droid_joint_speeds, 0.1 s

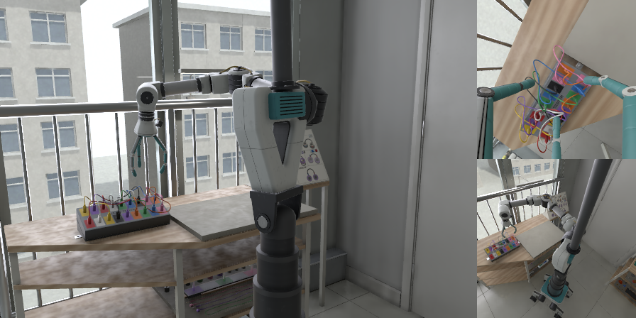R joints 106 20 -105 74 -86 78 69, 652 -22 212, 20 -4 -98, -94 27 -20, 100, tips 0 -53 200, 56 32 198, -44 26 200. Torso joints 341. Base. Camera -628 870 533, 65 -74 -18, -75 -66 -1

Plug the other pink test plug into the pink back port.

[-0.06, -0.13, 0.09, -0.47, 0.29, 0.26, -0.40, 0.31, 0.000, -0.047, 0.002, 0.020, 0.013, 0.006, -0.038, 0.028, 0.000, 0.000, 0.000, 0.000, 0.00]
